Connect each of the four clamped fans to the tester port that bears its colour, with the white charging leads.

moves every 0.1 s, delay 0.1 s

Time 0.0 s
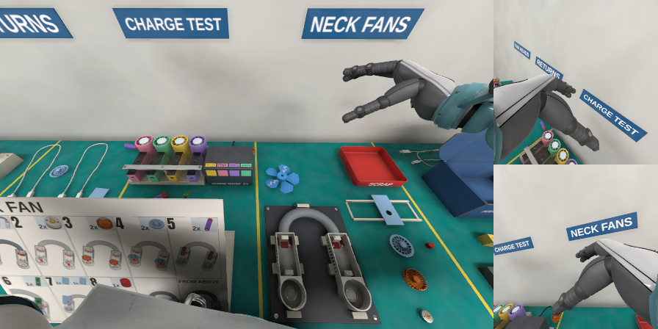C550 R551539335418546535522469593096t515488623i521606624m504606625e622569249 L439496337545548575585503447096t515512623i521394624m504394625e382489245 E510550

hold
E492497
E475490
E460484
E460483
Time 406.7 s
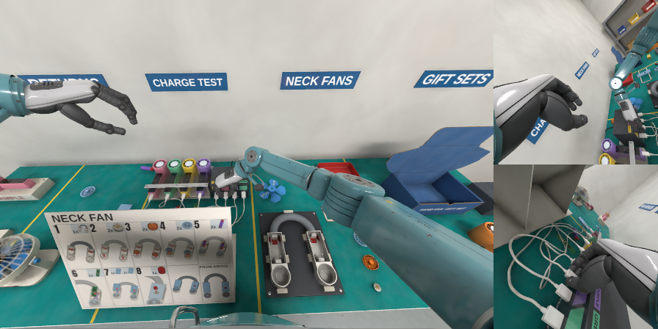C546 R478636346491600502401491491011t515535624i518560625m505561625e554573301 L430549335540587529429550450021t515471624i521436625m504435625e366533246 E500546

hold
hold
Ri496480492
Ri495482492
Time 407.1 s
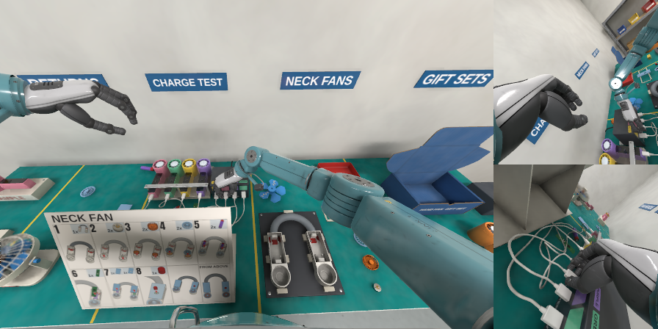C546 R478636346491600502401491491011t516534624i525559625m505560625e554573301 L430549335540587529429550450021t515471624i521436625m504435625e366533246 E500546

R500500504500501500500
R500500505500502500500t501532485i498480491
hold
hold
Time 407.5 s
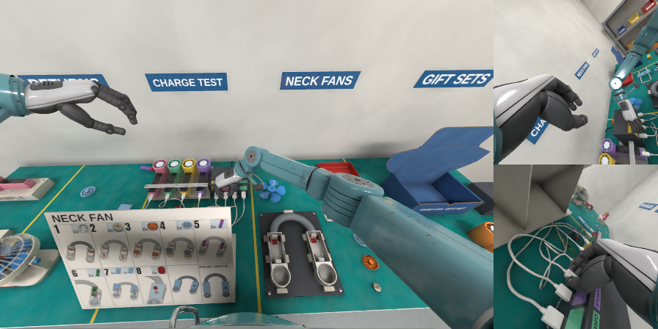C546 R478636346491600502401492492011t516534624i524559625m505560625e554573301 L430549335540587529429550450021t515471624i521436625m504435625e366533246 E500546

R499500505501502501500
R499499505501503501500
hold
hold
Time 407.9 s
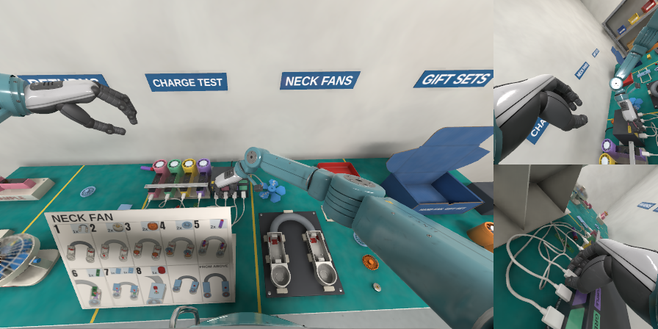C546 R478636346491600503401491494011t516534624i525559625m506560625e554573301 L430549335540587529429550450021t515471624i521436625m504435625e366533246 E500546

R498499505500501500500
hold
hold
R498499503t502532485i495481492m499490496
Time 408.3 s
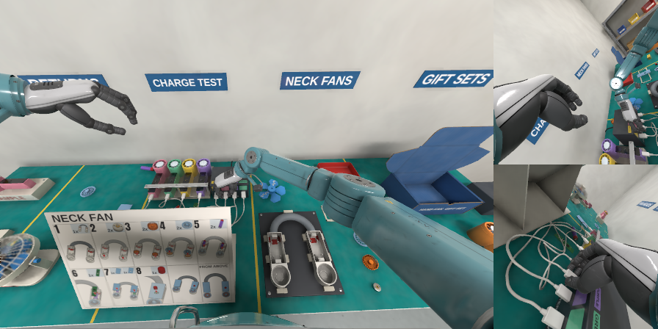C546 R478636346491600502401492494011t516534624i525559625m506560625e554573301 L430549335540587529429550450021t515471624i521436625m504435625e366533246 E500546

R499499501e503497502
hold
Ri499479491
hold
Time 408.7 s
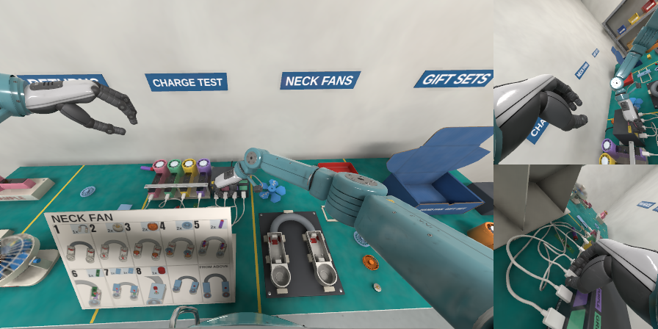C546 R478636345491600503401491495011t515534624i520560625m505560625e555572301 L430549335540587529429550450021t515471624i521436625m504435625e366533246 E500546

hold
Rt501517494i499489496m500495498
R500499502t500501500i499500500m500499500
Rt500499500i498501500m500501500
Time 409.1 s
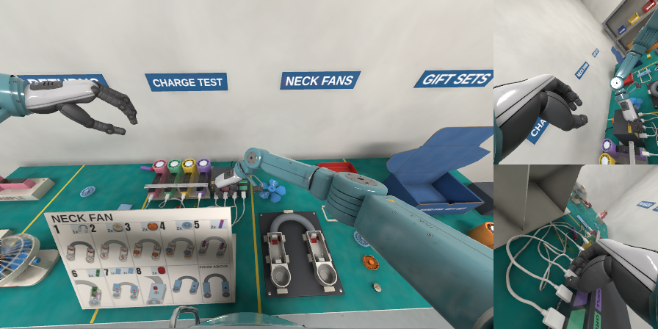C546 R478636346491600503401491495013t515533624i522560626m505561625e555572301 L430549335540587529429550450021t515471624i521436625m504435625e366533246 E500546

R500500501t500499500i499502500m500502500
R500499501t500499500i499502500m500502500
Ri500502500m500502500
R500497501m500502500
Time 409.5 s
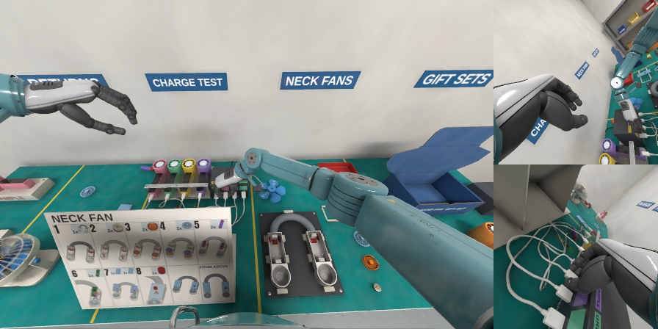C546 R478636345491600503401491495017t515531624i520563626m505563625e556572301 L430549335540587529429550450021t515471624i521436625m504435625e366533246 E500546

R500495500
R500493500
R500491499t500500499m499501499
R500487498
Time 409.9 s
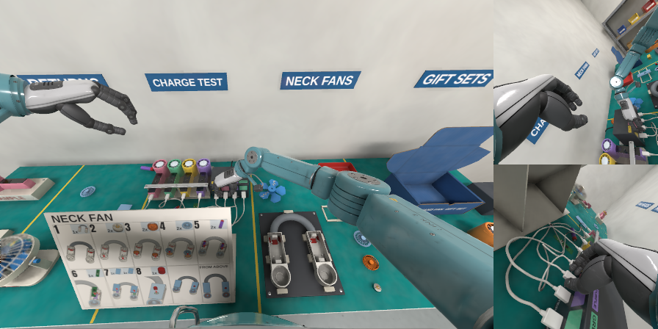C546 R478634345491600503401491495018t515531624i521564626m505564625e557571302 L430549335540587529429550450021t515471624i521436625m504435625e366533246 E500546

R500484497
R501483496
R501484496t500499501m500499501
R500491497
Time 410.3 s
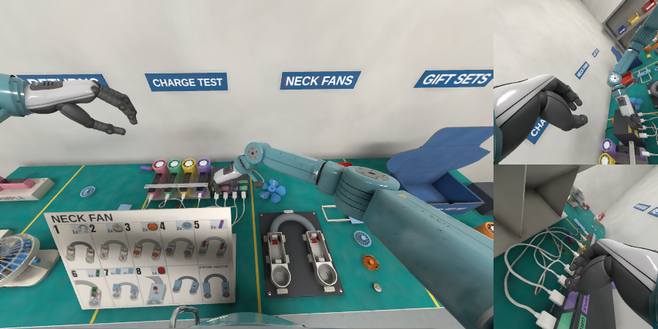C546 R478627344491600503401491495018t515531624i521564626m504565624e561568303 L430549335540587529429550450021t515471624i521436625m504435625e366533246 E500546

R500497499
hold
hold
R502492499t500495500i500505500m500505500
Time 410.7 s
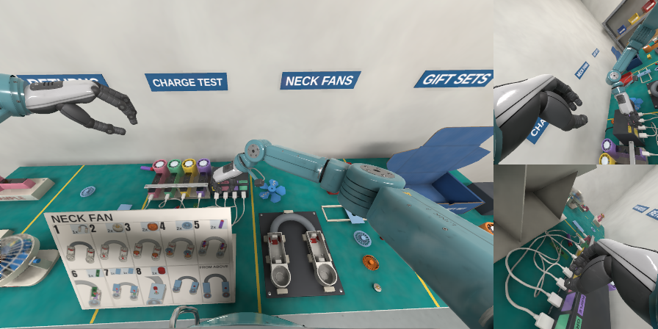C546 R478626343491600503401491495019t515530625i521564626m504564625e562568303 L430549335540587529429550450021t515471624i521436625m504435625e366533246 E500546

R504482497500501501500t500489500i501510500m500510500
R506469496500503502500t500485500i500515500m500515500e520484505
R509461495500504502500t500488500e525480505
R515456494500505503500e531479502
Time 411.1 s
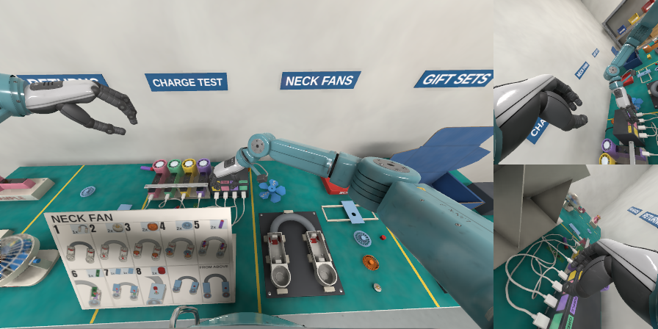C546 R481614342489599504401489499045t515517625i521577626m504577626e569562305 L430549335540587529429550450021t515471624i521436625m504435625e366533246 E500546

R521456494500506505500e538481498
R530459495501509507500
R538465496501512508500
R544471498501513509500
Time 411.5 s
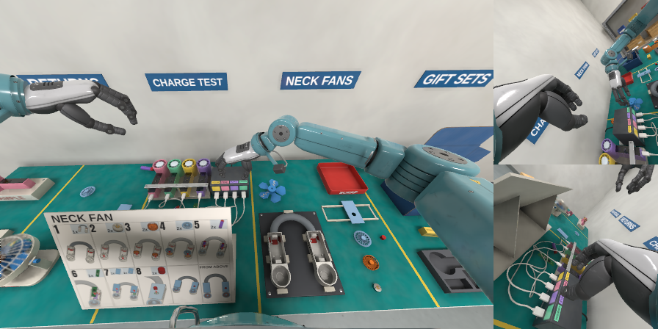C546 R493597340481598507403480512050t515515625i521579626m504579625e588555302 L430549335540587529429550450021t515471624i521436625m504435625e366533246 E500546

R547475499502514510500
R548477499502515510500
R547477498502515510500
R547478498502514510500
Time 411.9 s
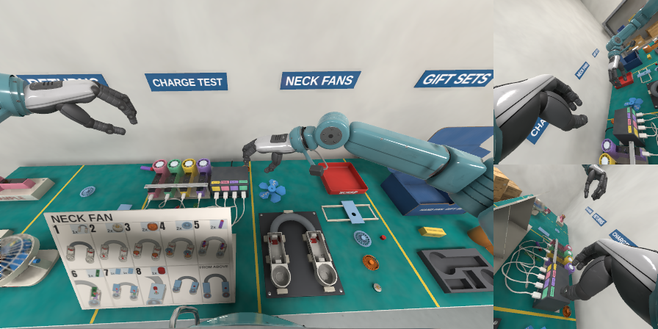C546 R512586340469594516411465531050t515514625i521579626m504579625e610554289 L430549335540587529429550450021t515471624i521436625m504435625e366533246 E500546

R547478499502514510500e538490461
R543479499502513509500e532488463
R537482499502512508500
R527487500501509506500
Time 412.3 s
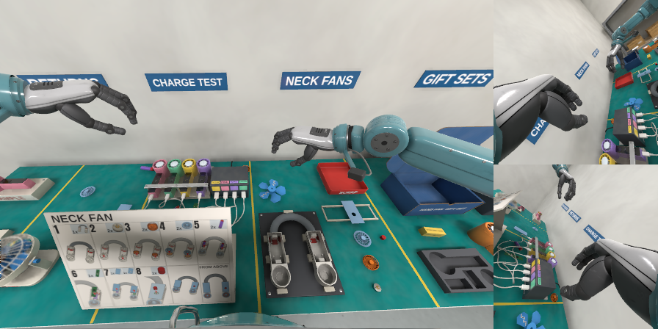C546 R530577340460588526425453546050t515514625i521579626m504579625e624550273 L430549335540587529429550450021t515471624i521436625m504435625e366533246 E500546

R518492500501505504500
R509496500
R503499500500501500500
hold
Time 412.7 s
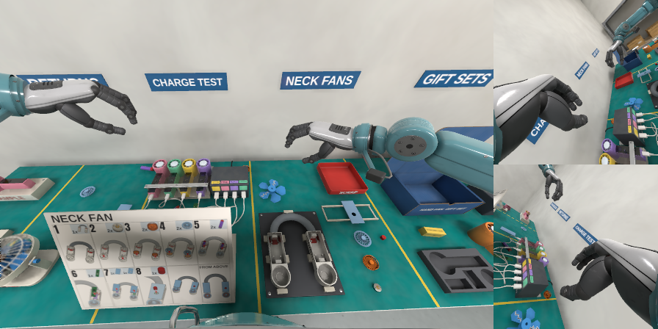C546 R535574340459586529429450549050t515514625i521579626m504579625e627549269 L430549335540587529429550450021t515471624i521436625m504435625e366533246 E500546

hold
hold
hold
hold
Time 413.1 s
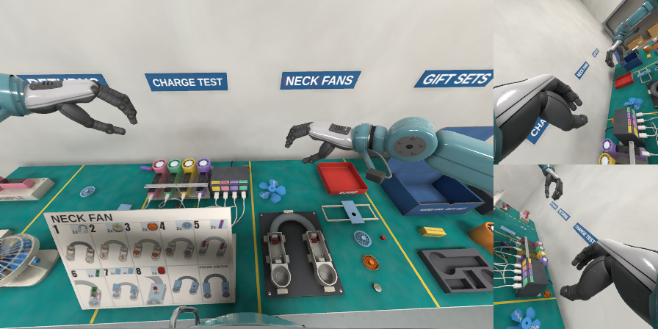C546 R535574340459587528429450549050t515514625i521579626m504579625e627549269 L430549335540587529429550450021t515471624i521436625m504435625e366533246 E500546

hold
hold
hold
hold
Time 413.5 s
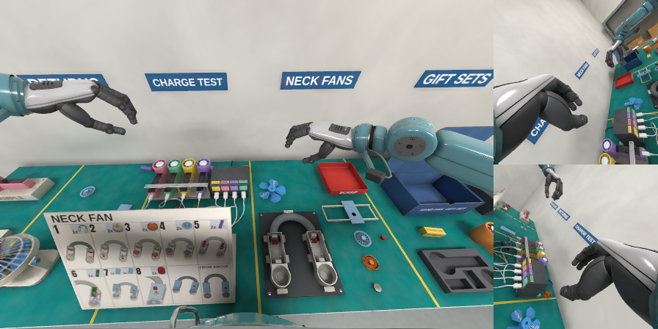C546 R535574340459587528429450549050t515514625i521579626m504579625e627549269 L430549335540587529429550450021t515471624i521436625m504435625e366533246 E500546

done
